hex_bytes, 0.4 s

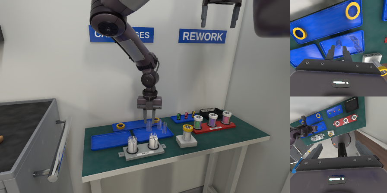R 286 -57 683, 0 100 0, 100 0 8, 110. L 26 374 683, 0 100 0, 100 0 -6, 26. Base. Camera 439, 1 34 94, 100 -2 0

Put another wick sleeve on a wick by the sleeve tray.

8008008008008008000007FF8057C2800800800CA3800800800
